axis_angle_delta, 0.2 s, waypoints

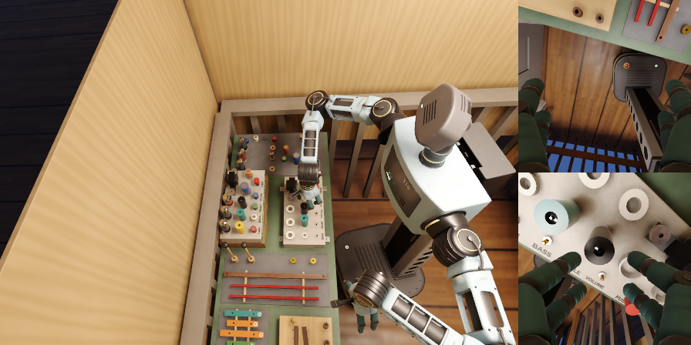R 372 -145 947, 0 1 -100, 40 -92 -1, 43, tips 18 -30 131, 19 29 131, -19 27 130, -19 -27 131. L 341 301 1119, 0 0 -100, 0 -100 0, 112, tips 19 66 131, 19 -66 131, -19 -66 131, -19 66 131. Base. Camera 537 432 2176, 0 -53 -85, -97 19 -12

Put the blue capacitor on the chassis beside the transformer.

right position: -0.7 -4.5 2.3; rotation: -0.49 0.86 0.13 0.2; gripper: 4.5; thumb: 0.0 0.0 0.0; index: 0.0 0.1 0.0; middle: 0.0 0.2 0.0; ring: 0.0 -0.2 0.0
left position: 0.0 0.0 0.0
base: 0.0 0.0 0.0
